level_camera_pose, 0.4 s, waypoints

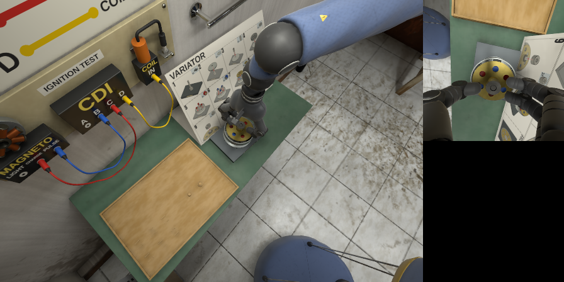R 124 650 335, 0 100 0, -78 0 62, 44, tips 0 -34 158, 15 32 160, -15 32 160. Base. Camera 750, 3 92 39, 100 -4 0
R531663334500600500422500562044t500500500i500500500m500500500 B500500500

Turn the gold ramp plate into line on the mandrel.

R531665334499600500421500561044 B500500501
